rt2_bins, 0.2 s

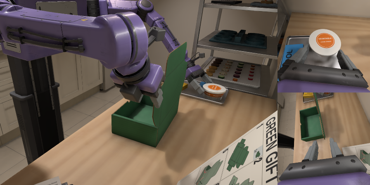R 663 -212 213, -4 64 -76, 100 5 -1, 40. L 685 356 37, 81 -20 -56, -24 -97 0, 94. Base. Camera 868 -621 443, -45 79 -43, 86 51 4

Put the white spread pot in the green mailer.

0 128 128 128 128 128 128 146 134 126 123 128 128 128 0 128 128 128
